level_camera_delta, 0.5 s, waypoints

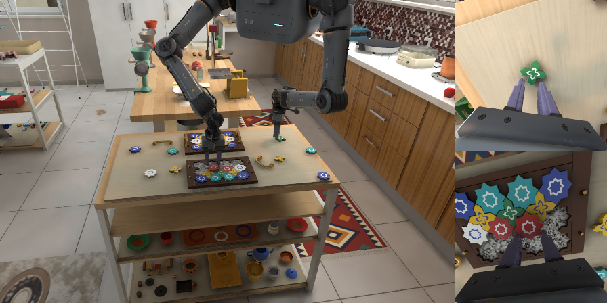R -50 732 1127, 0 100 0, -99 0 -16, 39. L 269 739 1422, 0 100 0, -27 0 -96, 28. Base. Camera 785, 1 51 86, 100 -2 0

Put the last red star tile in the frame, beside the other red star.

R500515501500500500515 L500516500500500500482 B500500500
